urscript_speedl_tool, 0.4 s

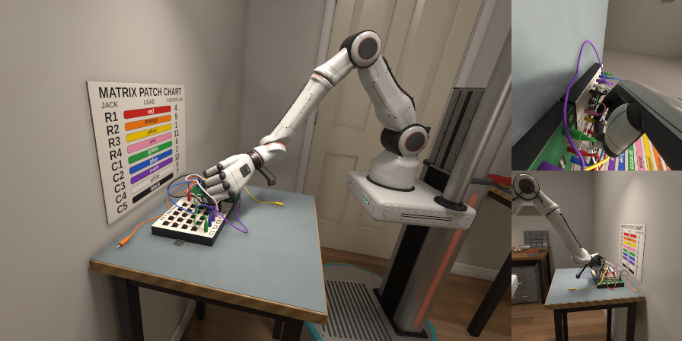R -143 354 689, -85 51 9, -10 0 -99, 0, tips 20 55 154, 26 76 157, 9 62 101, -14 58 90, -30 56 81. Base. Camera 413, 3 34 94, 100 -9 0

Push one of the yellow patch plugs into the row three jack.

speedl(in_tool([0.008, -0.001, 0.001, 0.00, 0.01, 0.00]), a=5)
rq_move(255)
set_thumb([-0.002, -0.002, 0.000])
set_index([0.000, 0.000, 0.000])
set_middle([0.000, 0.000, -0.003])
set_ring([0.000, 0.000, 0.000])
set_little([0.001, 0.003, 0.000])
set_base([0.000, 0.000, 0.000])
